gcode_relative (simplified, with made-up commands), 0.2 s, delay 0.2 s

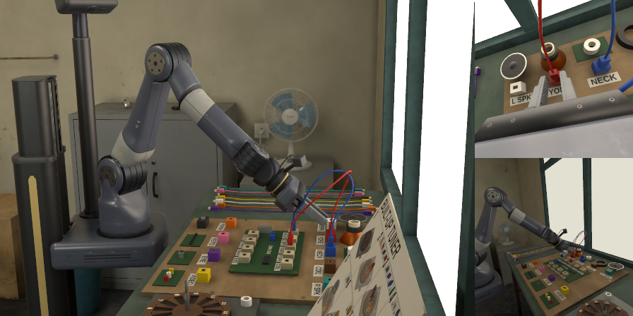R 581 -289 849, 75 -14 -65, -19 -98 0, 24. Base. Camera 334 -1702 1317, 3 98 -22, 100 -4 -2

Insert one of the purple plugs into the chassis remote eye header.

G91 G1 X-16.2 Y4.7 Z43.1 A0.7 B2.5 C0.5 S23.7
